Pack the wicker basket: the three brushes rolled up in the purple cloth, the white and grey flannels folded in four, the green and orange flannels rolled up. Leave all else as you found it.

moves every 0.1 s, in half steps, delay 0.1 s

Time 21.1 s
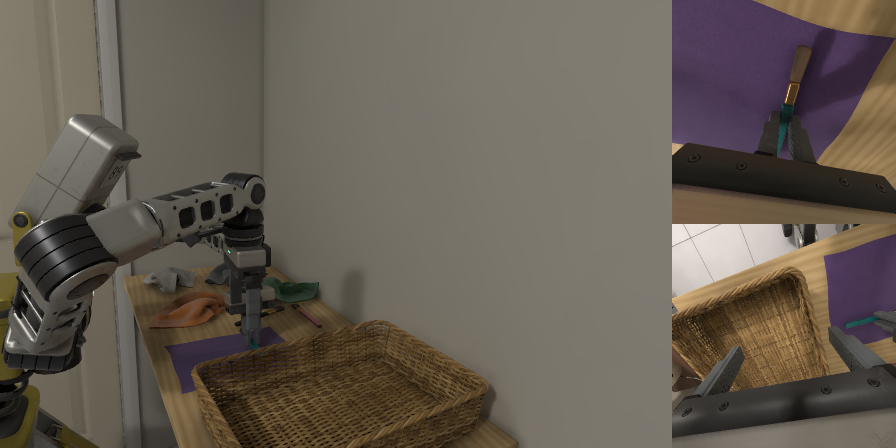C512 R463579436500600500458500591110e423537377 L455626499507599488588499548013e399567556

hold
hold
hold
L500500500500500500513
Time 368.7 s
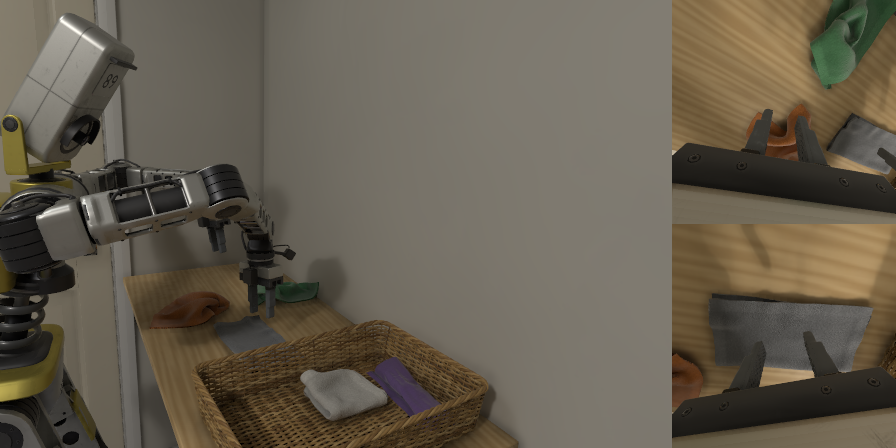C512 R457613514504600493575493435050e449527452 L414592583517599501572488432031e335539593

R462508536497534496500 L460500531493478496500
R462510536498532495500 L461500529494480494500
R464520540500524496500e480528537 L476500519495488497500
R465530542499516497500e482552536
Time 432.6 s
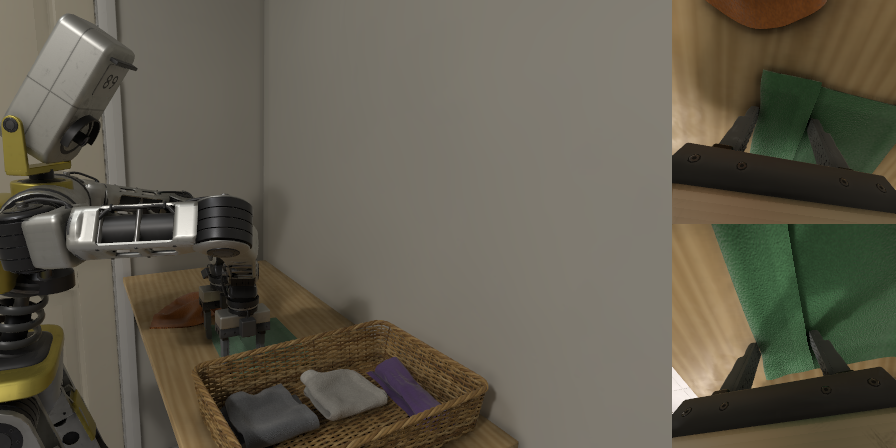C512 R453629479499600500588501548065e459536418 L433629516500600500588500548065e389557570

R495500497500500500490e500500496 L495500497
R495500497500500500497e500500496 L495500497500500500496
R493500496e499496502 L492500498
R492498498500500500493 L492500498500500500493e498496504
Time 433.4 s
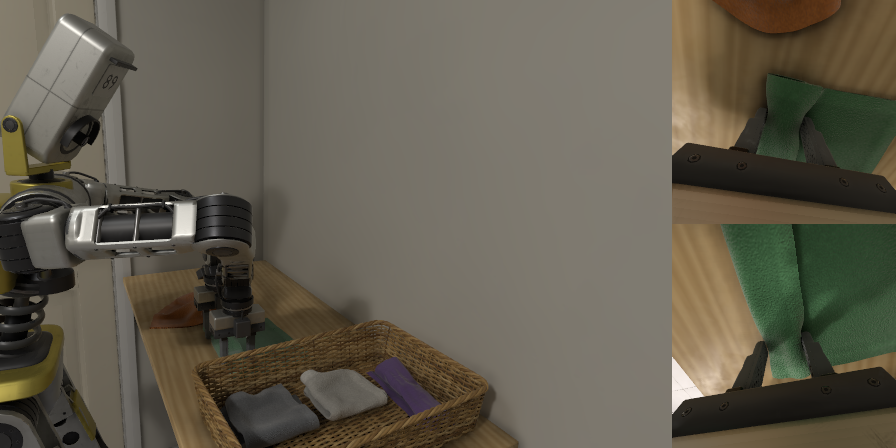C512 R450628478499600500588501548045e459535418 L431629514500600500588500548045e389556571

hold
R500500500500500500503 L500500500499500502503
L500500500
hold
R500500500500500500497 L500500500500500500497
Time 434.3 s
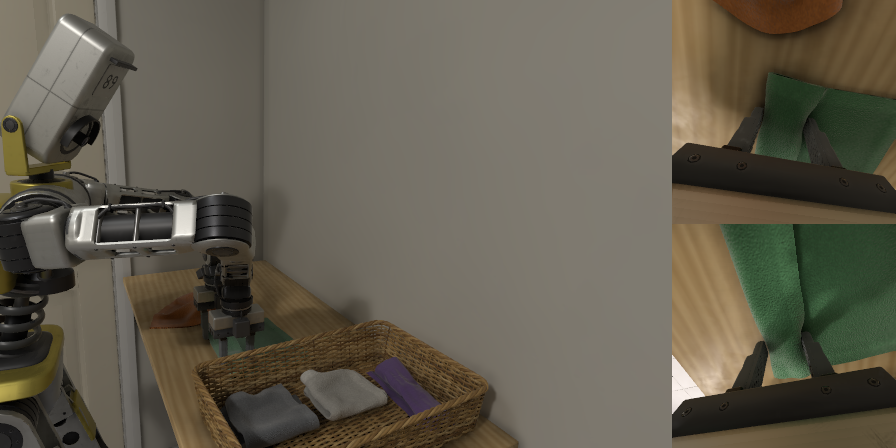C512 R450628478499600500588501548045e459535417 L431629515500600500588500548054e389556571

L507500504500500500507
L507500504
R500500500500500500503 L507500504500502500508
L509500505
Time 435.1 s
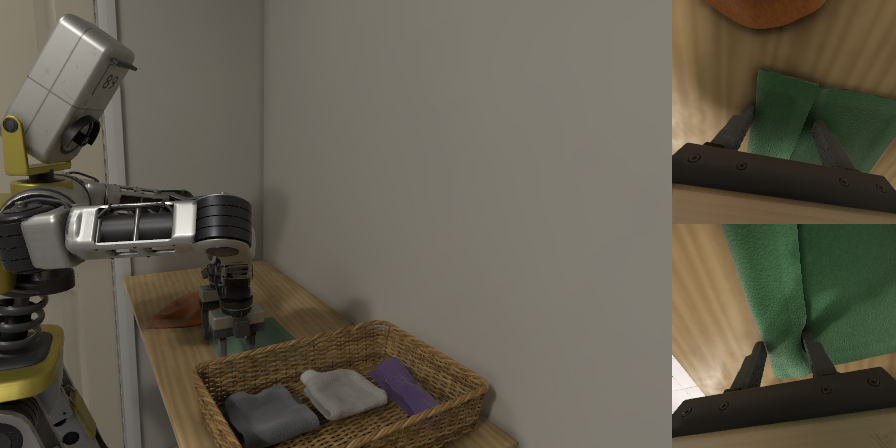C512 R450628478499600500588501548046e459535417 L434628516500600500588500548076e389556570

hold
hold
hold
R500500500500500500503
hold
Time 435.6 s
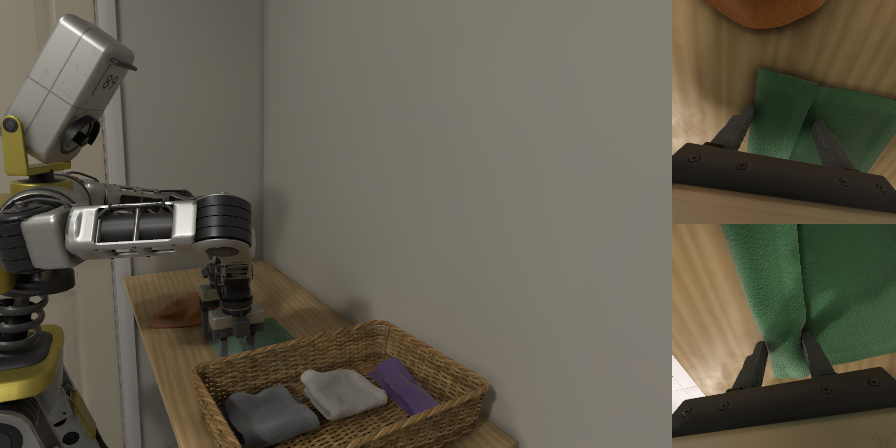C512 R450628478499600500588501548046e459535417 L434628516500600500588500548076e389556570

hold
R500500500500500500497
L500500500500498500493
L497500501
L494500499500500500493
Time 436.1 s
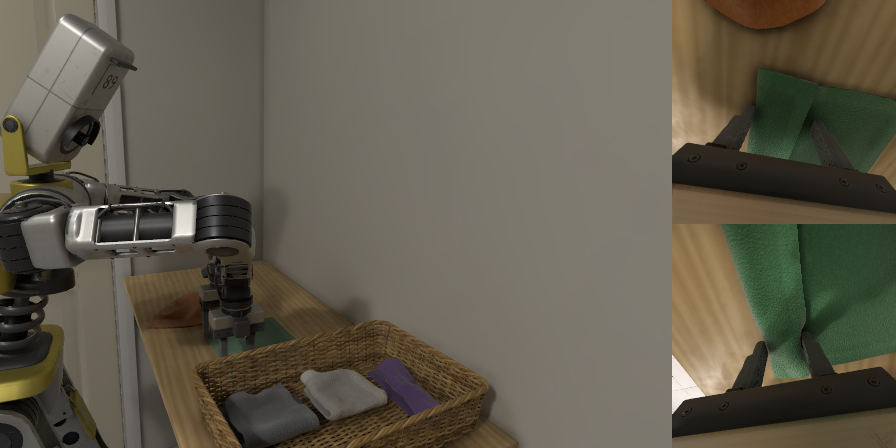C512 R450628478499600500588501548045e459535417 L434628516500600500588500548069e389556570

L492500498
L493500496502500501490
R500502500500500500503 L493500496500500500490
L493500496500500500495
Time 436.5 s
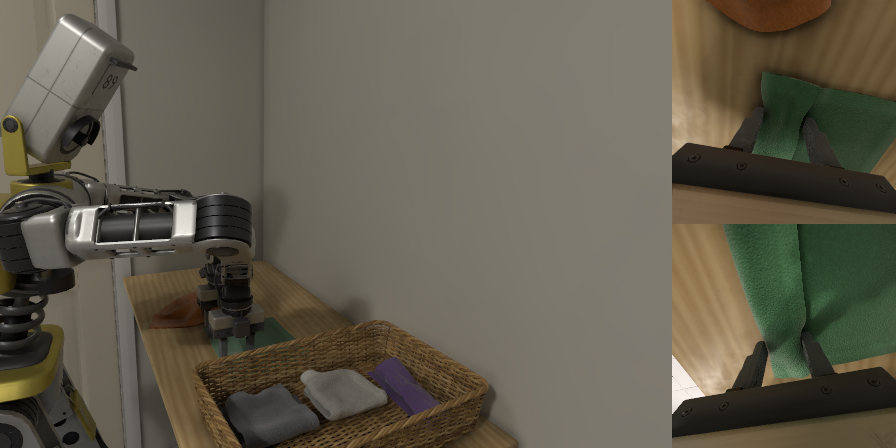C512 R450628478499600500588501548045e459535417 L432628515500600500588500548052e389556571

R500500500500500500497 L493500496
R498500499500500500490 L493500496500500500493
R498500499501498498496 L493500496
R496500498501498498497 L493502496500500500494
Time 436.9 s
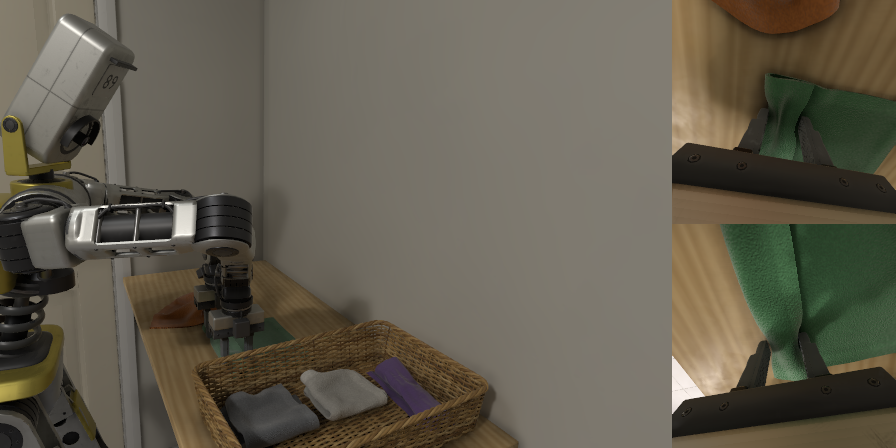C512 R450629478499600500588501548038e459535417 L431628515500600500588500548040e389556571

R495500497 L495502497
R495500497 L495500497
hold
hold
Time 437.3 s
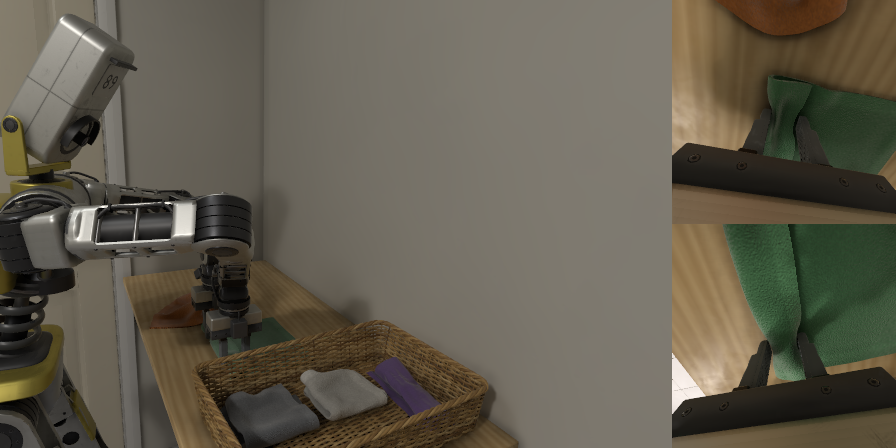C512 R449629477500600500587500548035e459535417 L430628514500600500588500548034e389557571

hold
L500500500500500500503
hold
hold
R496500498500500500497 L496500498500500500493
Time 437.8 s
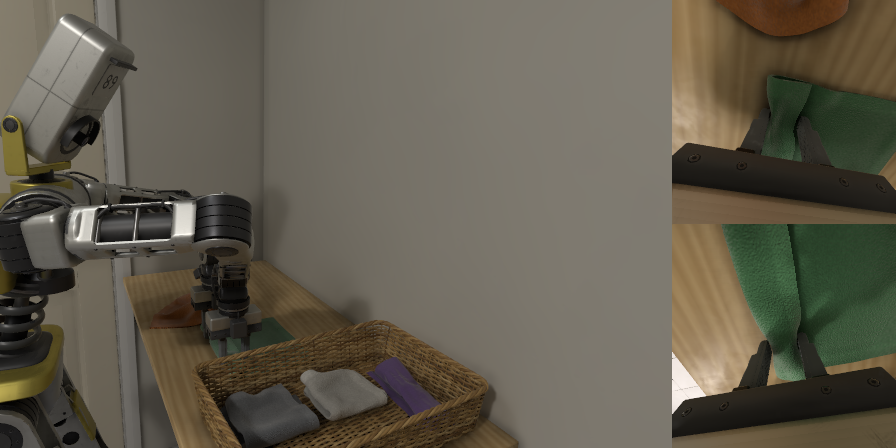C512 R449629477500600500587500548035e459535417 L429628514500600500588500548037e389557571

R493500496500502500490 L493500496500500500490
R489500494 L489500494
R489500494500500500497 L489500494500500500494
R491500495 L489500494
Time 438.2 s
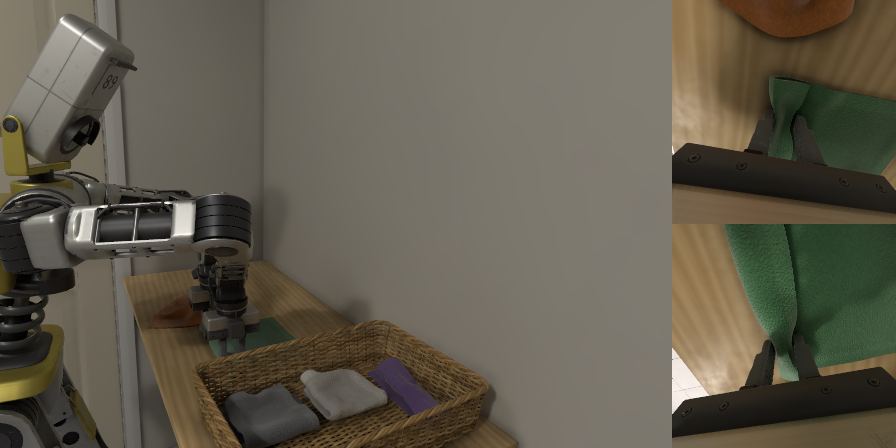C512 R447629476500600500588500548025e459534417 L428628513500600500588500548027e389557571

R491500495500500500494 L491500495500500500496
R491500495 L490500497
R491500495500500500494 L490500497500500500493
R490500497 L491500495
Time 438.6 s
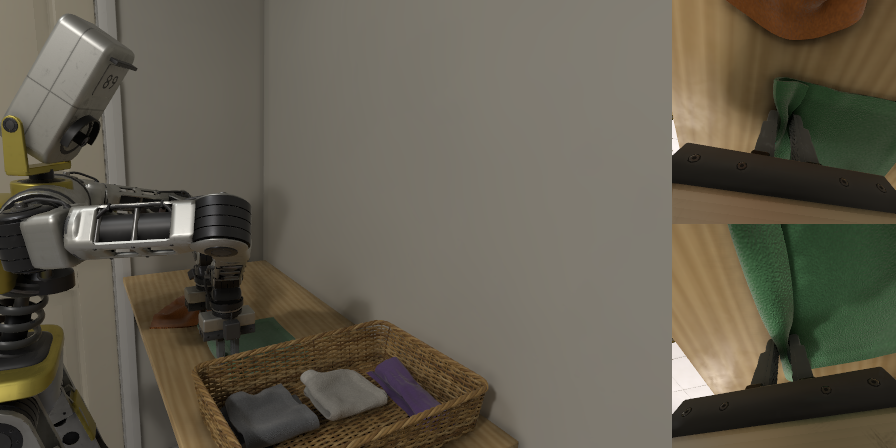C512 R445629475500600500588500548016e459534416 L426628512500600500588500548017e388557571

R492500498 L493500496
R495500497
L498500499
hold
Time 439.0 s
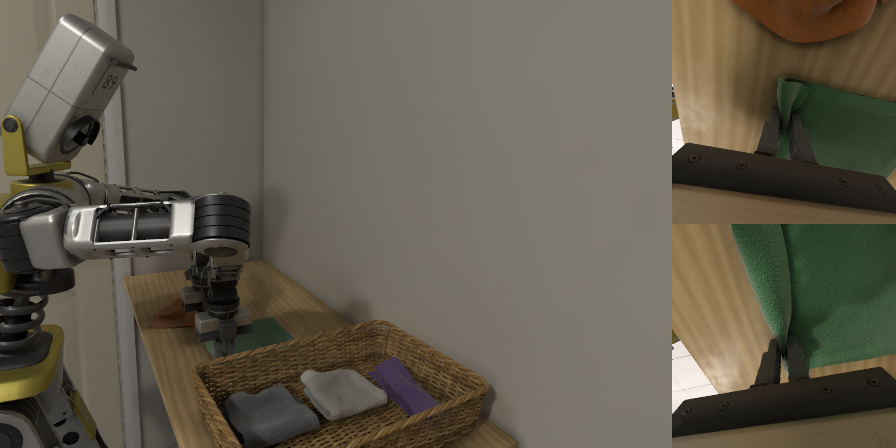C512 R444629475500600500588500548010e459534416 L424628511500600500588500548014e388557572

R502498501500500500495 L500500500500500500490
R500498500500500500495 L500500500
L500500500500500500494
L500500500500500500494
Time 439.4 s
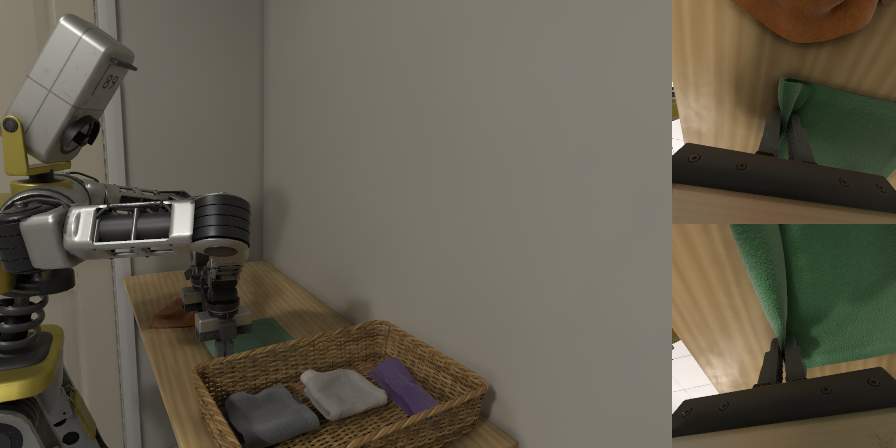C512 R444628475500600500588500548006e458534416 L424628511500600500588500548012e388557572

L500500500500500500494
R500502500500500500490
hold
R500500500
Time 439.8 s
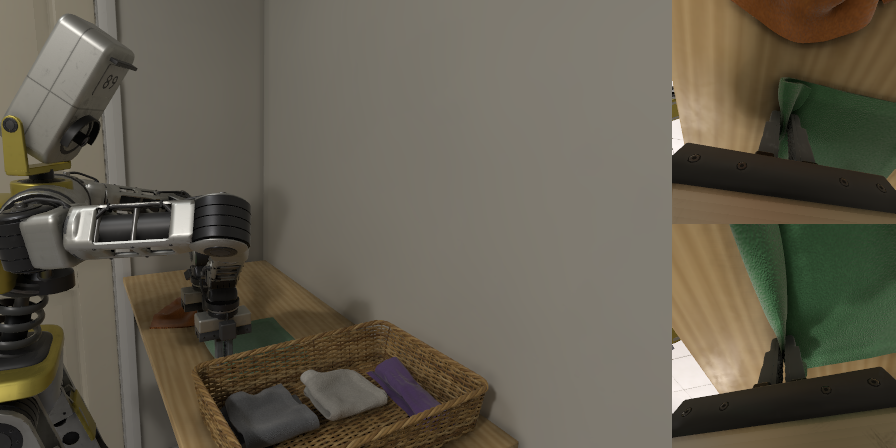C512 R444629474500600500588500548005e459534416 L424628511500600500587500548012e388557572

hold
hold
L498500499
R498500499
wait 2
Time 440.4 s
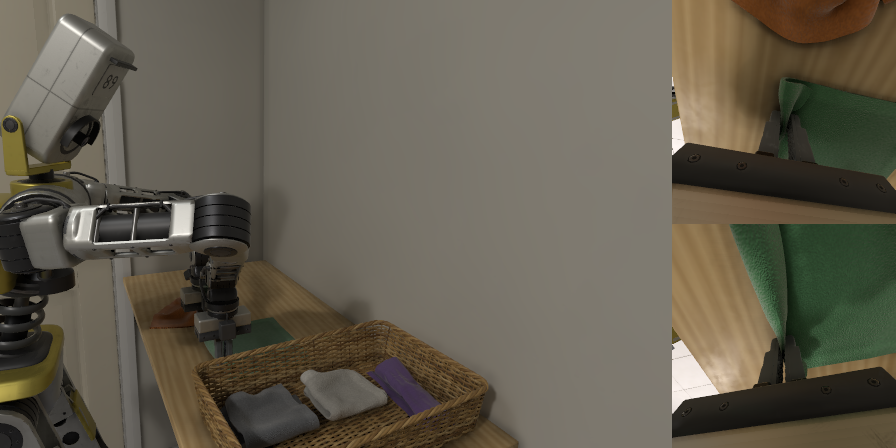C512 R444628474500600500588500548005e459534416 L424628511500600500587500548012e388557572

L498500499
R498500499
hold
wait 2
R504496502494500511500 L504496502494500511500
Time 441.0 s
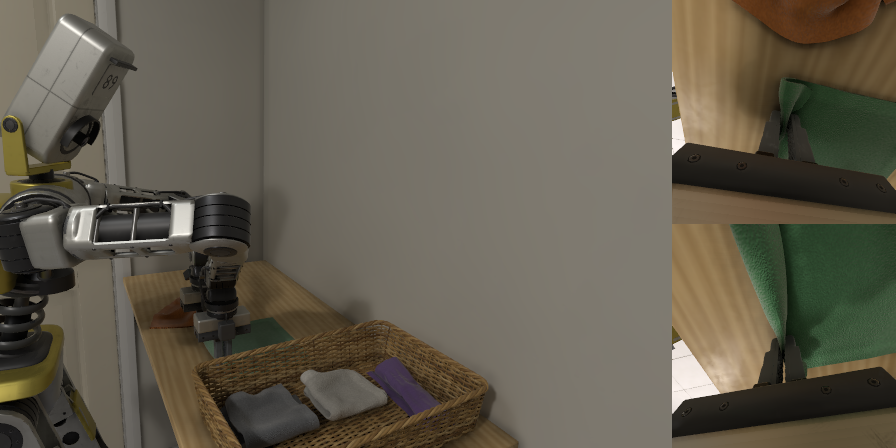C512 R443628474500600500588500548005e458534415 L424628511500600500588500548012e388557572

R505494503488500521500 L505492503488502521500
R507492504487500527500 L507492504486502525500
R505492503487500527500 L505492503486500525500
R506492501486500525500 L505492503486500525500
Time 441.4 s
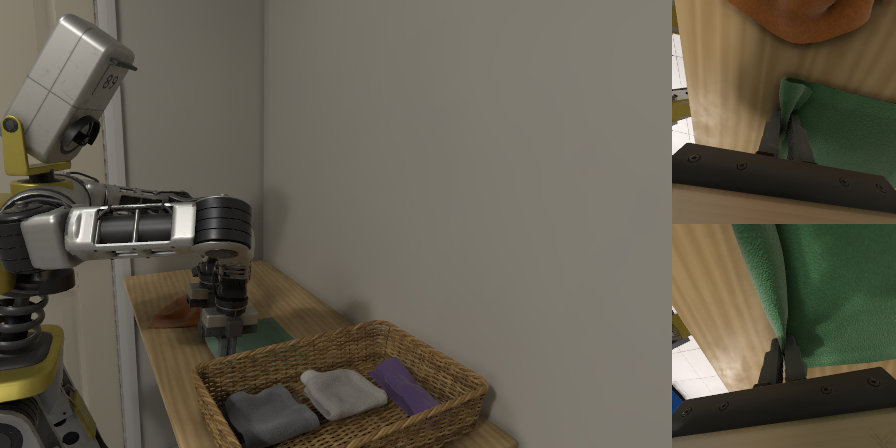C512 R444627475488599494587514547005e459536417 L425627512488599493587514547012e388558571

R505494503486500525500 L505494503486500525500
R505494503486500525500 L505494503486500525500
R506494501486500525500 L505494503487500523500
R506494501486498525500 L505494503487500523500
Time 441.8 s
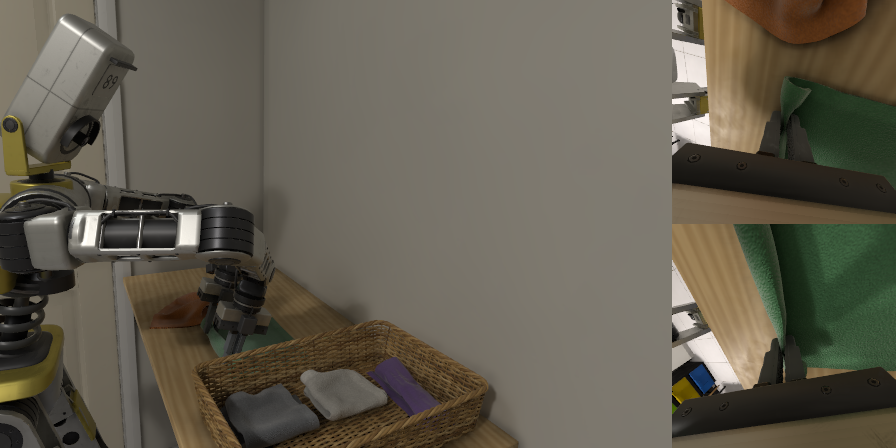C512 R446626475470594484582534545005e459540421 L426625512470594483582535545011e390560569

R505494503486500525500 L504494505486500525500
R505496503486500525500 L505494503486502525500e518508476
R504496500486500526500 L505496503486502526500
R506496501485500528500 L505496503487500527500
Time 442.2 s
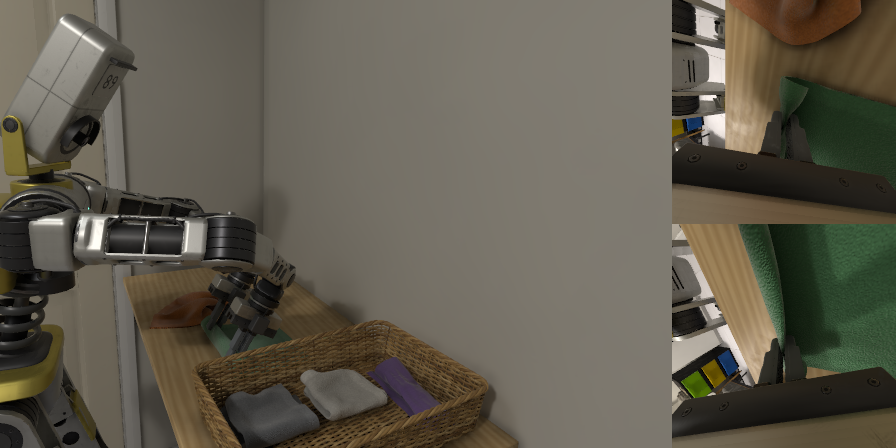C512 R447624476453585475574553541005e459545427 L427624513453585474574553540009e393562564

R505496503485500528500 L504496505487500527500
R505496503484500525500 L504496505486500526500
R504496500485498524500 L505498503486500525500
R503498499491498516500 L502498501491500516500
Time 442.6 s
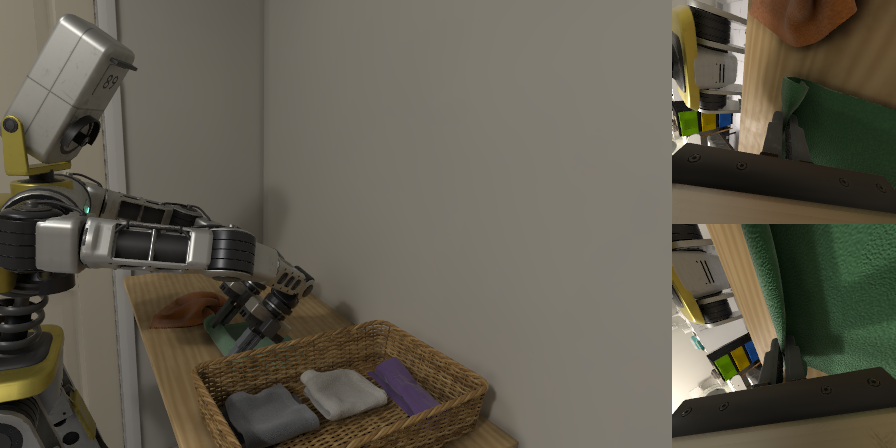C512 R448623476437570466561572533005e456552436 L428623514437570466561572533006e397566557

hold
L500500500
L500502500503500499490
hold
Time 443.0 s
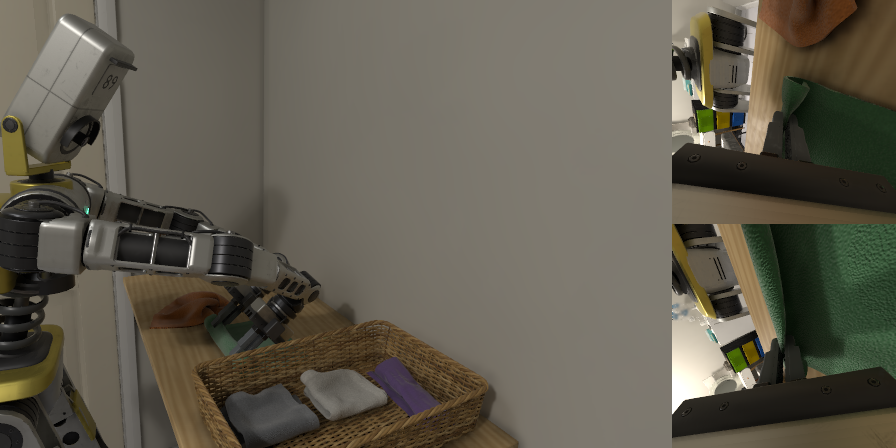C512 R448623476433564463556577531005e455555440 L428623514433564463556577530006e399567553

L502500501500500500500
hold
hold
R500504500499502502500 L498504499
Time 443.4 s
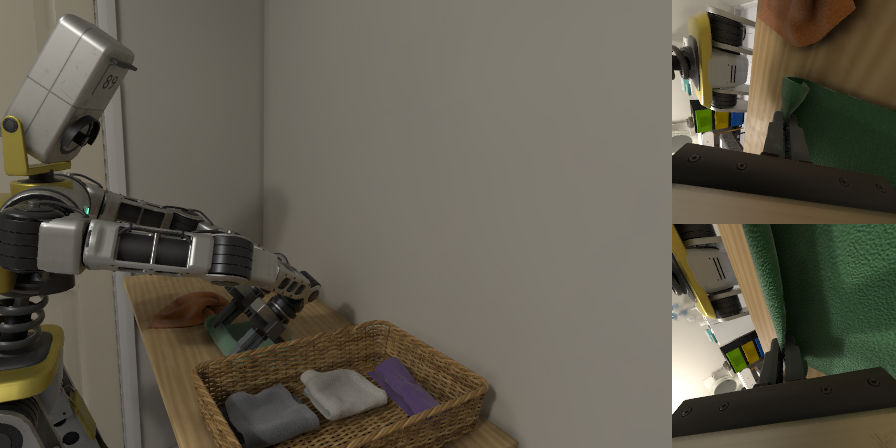C512 R449623476433564463556577531005e455555440 L429623514433564463557577531005e399567553

R500508500 L498510499
R499512502 L500512500499500502500
R500512500500500500517 L499510502499500502517
R496504498 L496504500
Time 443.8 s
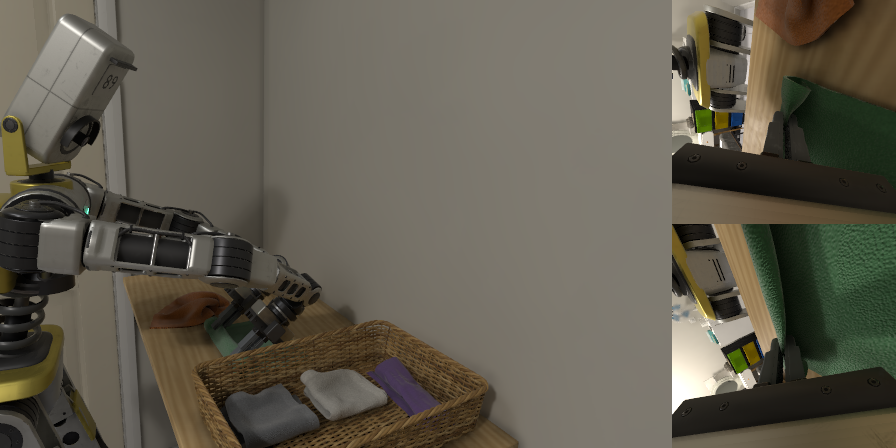C512 R449625477432564464556577530005e454557441 L429624514433564463556577531005e399568552

R495496497 L495496497
R495494497 L495494497
R496494498501500498500 L496494498501500498500
R504496502504500493500 L504496502504500493500
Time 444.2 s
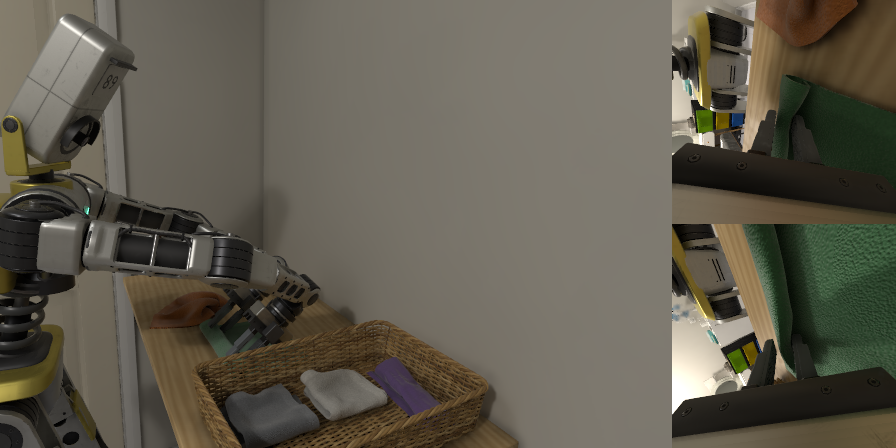C512 R448624476432564464556577531022e455556440 L428624513432564463556577530022e399568553

R514498508506500489503 L513498505506500489503
R518500510507500488500 L518500510507500488500
R518502510508500486500 L519500511508500486500e502480508
R516500509508500486500 L518500510508500486500
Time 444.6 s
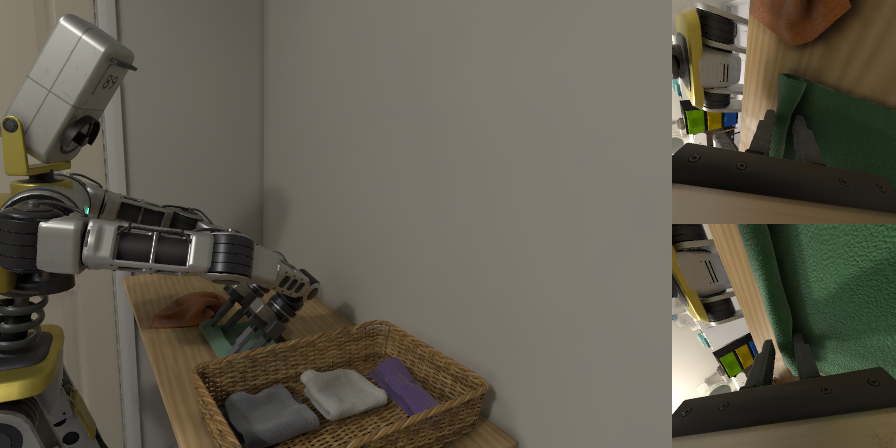C512 R450624477437570466561572533025e456554438 L430624514437570466561572533025e398566555

R517500507508500486500 L515502506508500486500
R517502507506500485497e503478495 L515502506508500486500
R516502509508500486500 L516500509508500486500
R516500509508500486500 L516502509508500486500
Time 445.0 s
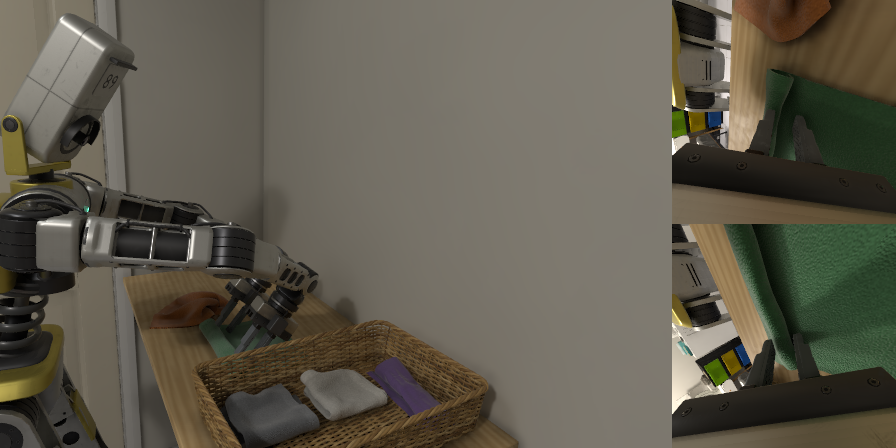C512 R454624479445578470568563537022e456550437 L433624516445578470568563537025e398563557

R514500508508500486508 L515500506508500486505
R509492505509500484500 L510492503509500484500
R504484502510500482500 L505484503508500482500
R502480501511500481500 L502482501509500480500
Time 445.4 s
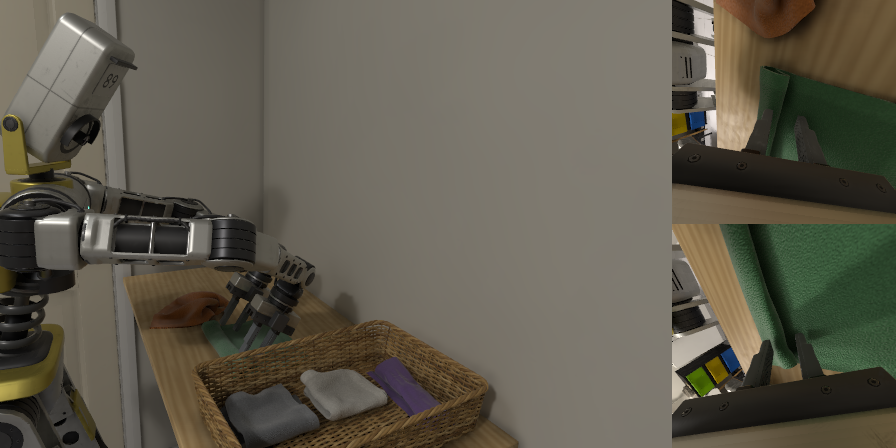C512 R456624481454585475575552541030e457546434 L436624517454585475575552541030e397560559

R501480503512500479500 L503480499512500479500
R503482504512500479500 L503480499512500479500
R502482501510500482500 L502482501510500482500
R500488500506500489500 L502490501506500489500
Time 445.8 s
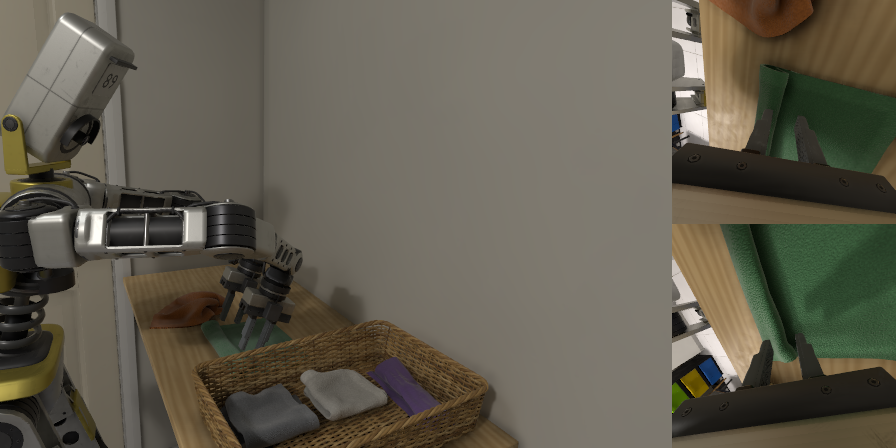C512 R457620481468593483582537545030e458538427 L437619518468593483582536544030e394556565

hold
hold
hold
hold
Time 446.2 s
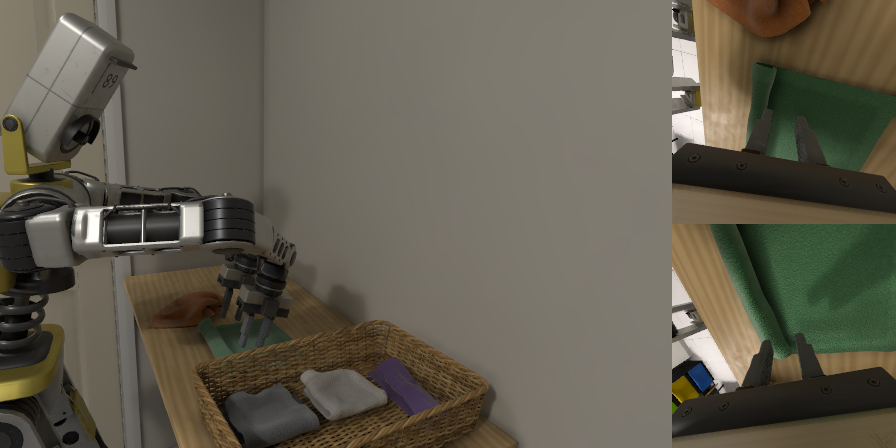C512 R457618481472595485583531545030e459536425 L437618518473595485583531545030e394554566

hold
hold
hold
R509498505503486499508 L505500507500514496508
R518496508505470498500 L513502514498528492500
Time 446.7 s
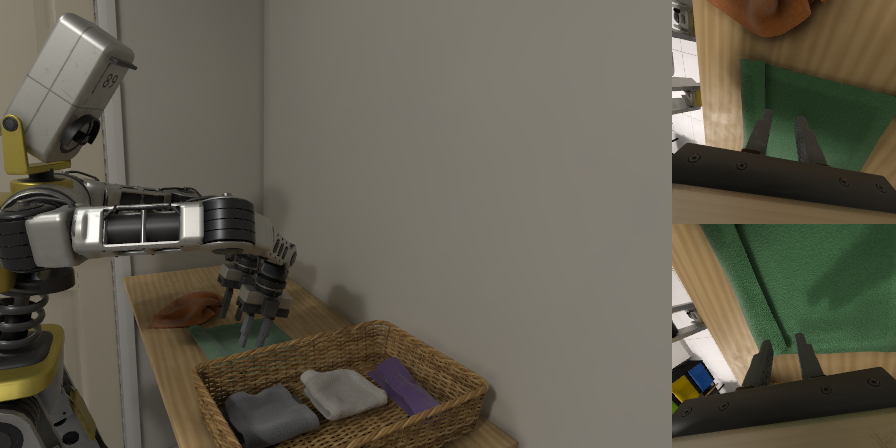C512 R457618481472595485583532545030e459536425 L437618518472595485583532545030e394554566

R522494510506466497500 L515504518496534491500e503492499
R520494509508466498500 L515504518498534492500
R520494509508464498500 L515502518499532490500
R521496507508464498500 L515504518497532489500
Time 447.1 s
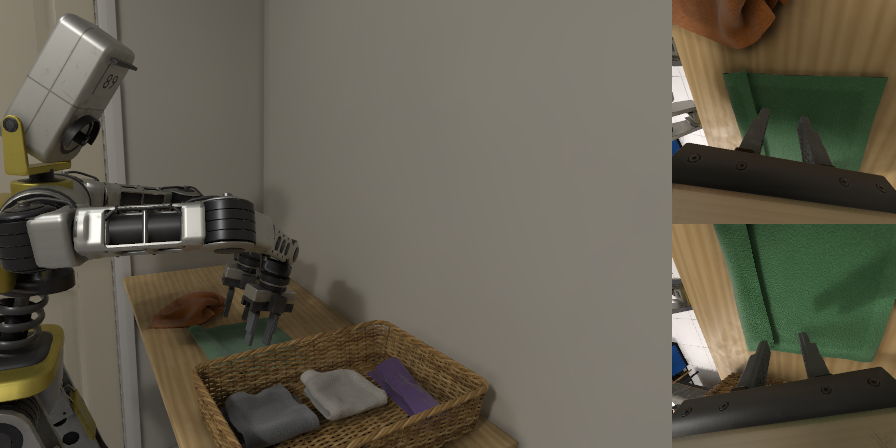C512 R461617483477596484571528565038e458537427 L440619521475596489593527524038e394553566

R520496509508466498500 L514504519496534491500
R520494509506466497500 L514504519498534492500
R520494509506466497500e499494511 L514504517499532490500
R520494509508466498500e499492506 L514504517499532490500
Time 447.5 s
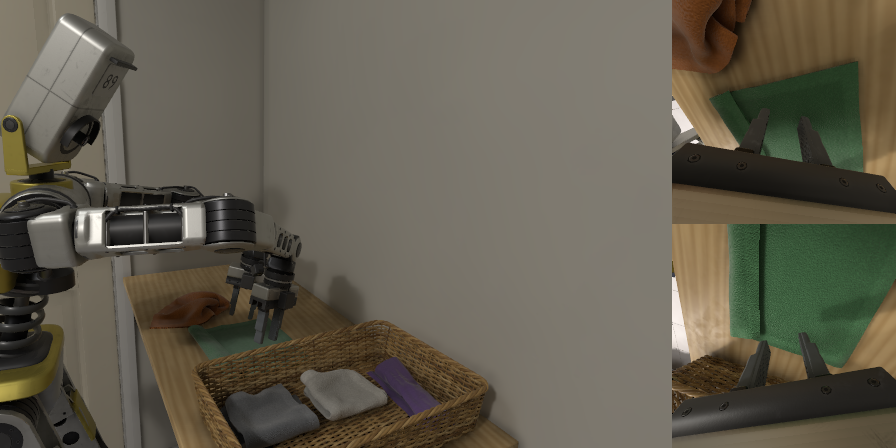C512 R465616485483597484551522583038e458537428 L443619525480598493598520499038e394553566

R520496509508466498500 L515502518498534492500
R520496509508464498500 L517502519497534489500
R520496509507464499500 L515504518497534489500
R520494509506466497500 L513504518498532492500
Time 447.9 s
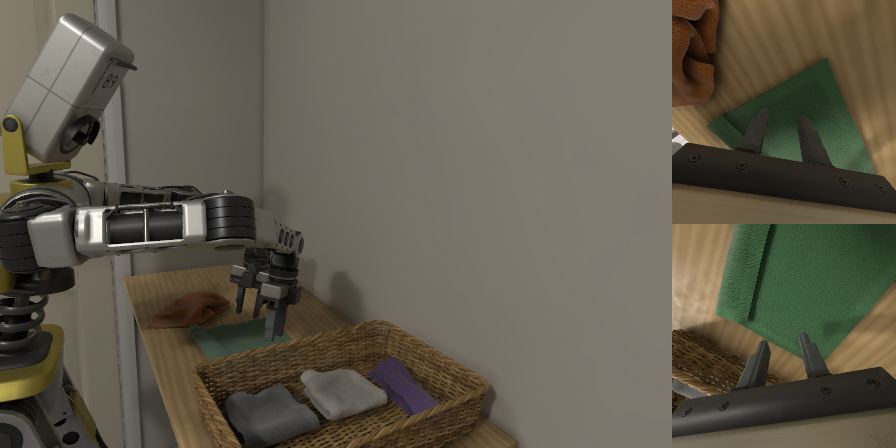C512 R470615487489598486527516595038e458536429 L447620529486599495596513474038e393553567

R520494509506466497500 L514504517498532492500
R520494509508466498500 L514504517497534489500
R520496509508466498500 L515504518497534489500e496494507
R520496509508466498500 L515504518498532492500
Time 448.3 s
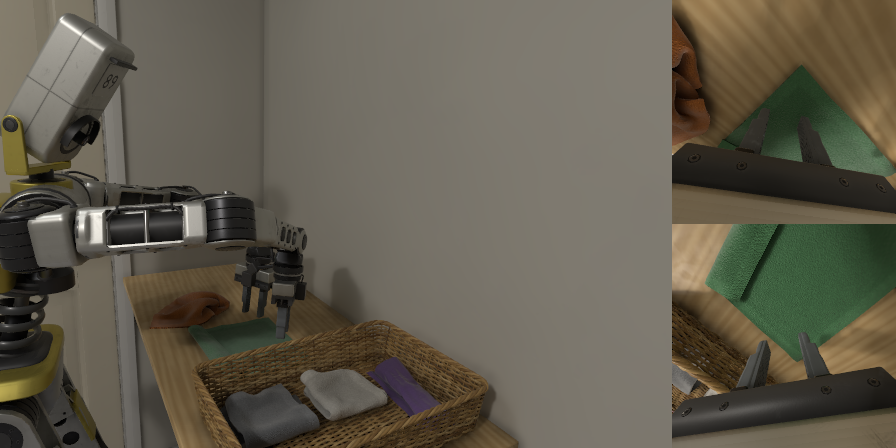C512 R474614489494599490502511599038e458536429 L450621533492600496587505450038e392554569

R520494509505466498500 L515502518498532492500
R520494509505464498500 L515502518497534489500
R520494509508464498500 L514504517497534489500
R521496507508466498500 L514504517498532492500
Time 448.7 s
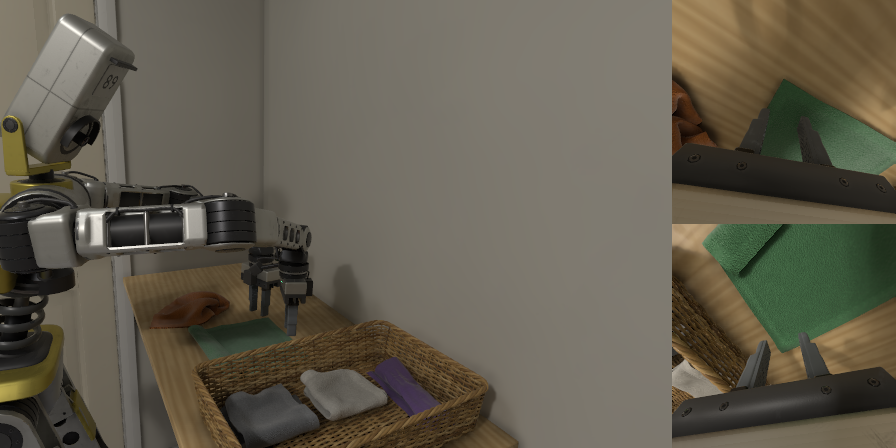C512 R479613491497600493475506597038e458537429 L453622537498600495571499430038e390553570

R521496507508466498500 L515504518498532492500
R518496508508468498500 L514506517498532492500
R511496506504480497500 L508514511498520495500
L503520504
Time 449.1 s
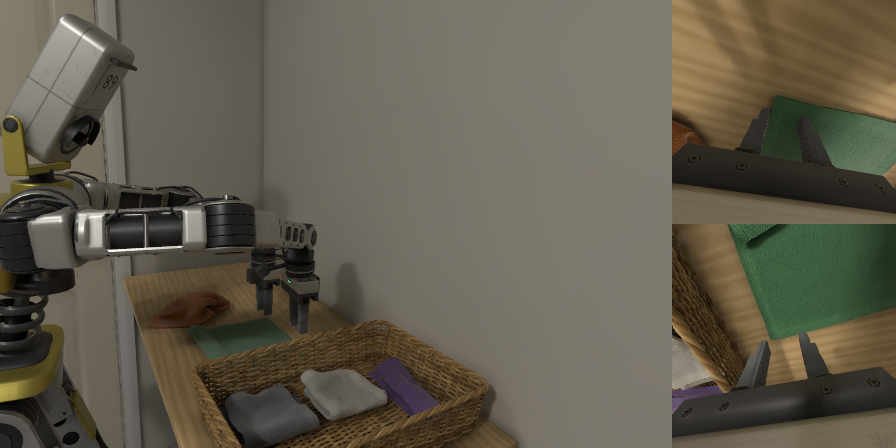C512 R483611492500600500452500588038e458538428 L456623540503600493552493415038e389554571

L500524500
L501524498
L498516499
hold
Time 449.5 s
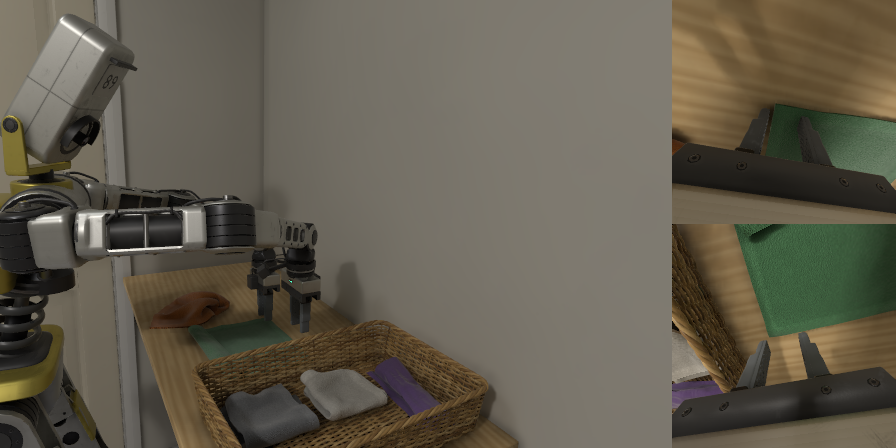C512 R483611493501600500449501586038e458538428 L456627541503600493549492413038e389557571

L500500500
hold
hold
L504504502501500498500
L505506503
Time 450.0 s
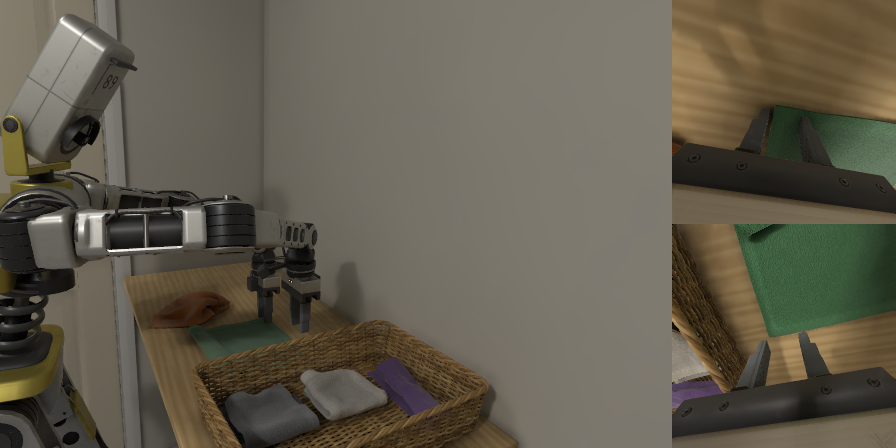C512 R483611493501600500449501586038e458538428 L456628541503600493549492413038e389557571

L504508502
L500510500
L500510500
L500510500
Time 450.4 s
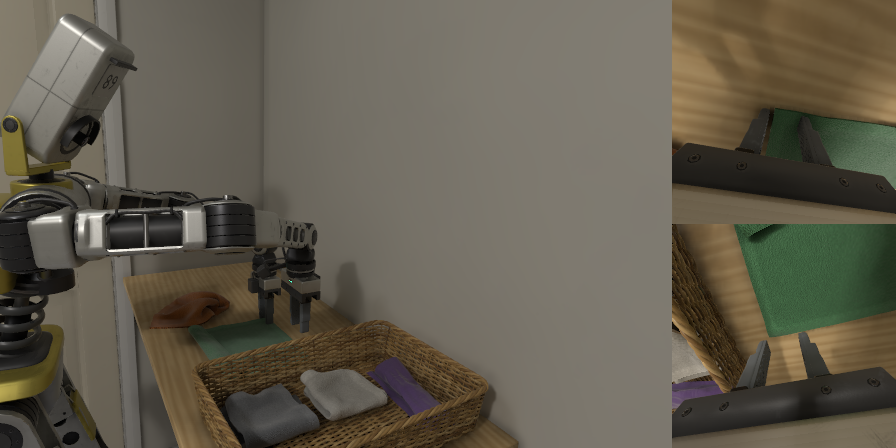C512 R483611493501600500449501586038e458538428 L457629541504600494549492413038e389558570

hold
L500510500498500499495
L501508498
L503506495496500498490
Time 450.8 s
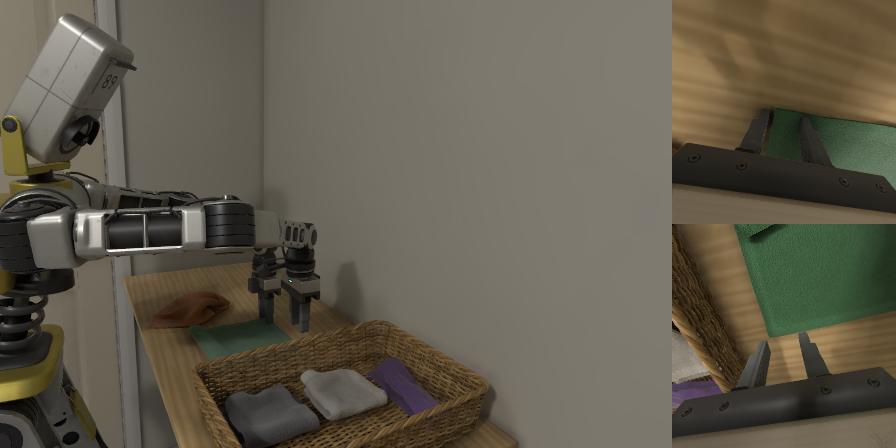C512 R483611493501600500449501586038e458538428 L457629541504600494549492413037e389558570

L505506491495500497500
L502506492495500497490
L503506490493500496490
L504504493493500496497
